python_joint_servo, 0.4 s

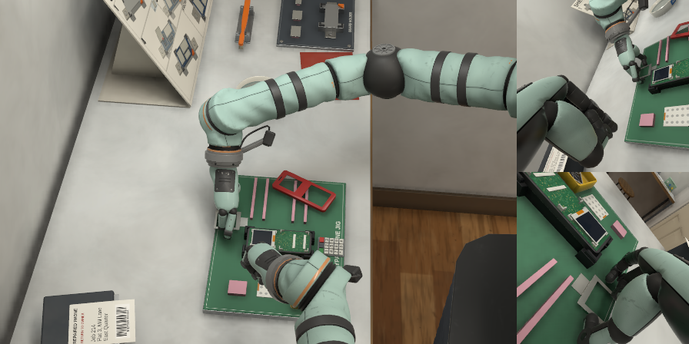R joints 77 35 -62 54 135 -84 -51, 591 -89 11, 0 0 -100, -18 98 0, 29, tips 13 11 91, 13 68 92, 5 37 62. L joints 90 73 -80 128 65 -49 68, 490 104 143, 16 -13 -98, -76 62 -21, 0, tips 18 -37 68, 15 -38 104, 5 -37 63. Torso joints 205. Base. Camera 343 795 1185, 14 -65 -75, -97 -23 1
right.servo_j([1.347, 0.604, -1.087, 0.946, 2.354, -1.472, -0.884])
right.gripper.move(0.029)
right.move_thumb(0.013, 0.011, 0.091)
right.move_index(0.013, 0.068, 0.092)
right.move_middle(0.005, 0.037, 0.062)
left.servo_j([1.575, 1.282, -1.400, 2.227, 1.143, -0.855, 1.188])
left.gripper.move(0.000)
left.move_thumb(0.018, -0.037, 0.068)
left.move_index(0.015, -0.038, 0.104)
left.move_middle(0.005, -0.037, 0.063)
torso.move(0.205)
base.move(0.000, 0.000, 0.000)

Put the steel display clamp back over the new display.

right.servo_j([1.346, 0.602, -1.086, 0.941, 2.352, -1.471, -0.887])
right.gripper.move(0.022)
right.move_thumb(0.014, 0.017, 0.091)
right.move_index(0.013, 0.063, 0.092)
left.servo_j([1.575, 1.281, -1.401, 2.225, 1.143, -0.855, 1.187])
left.move_index(0.015, -0.040, 0.104)
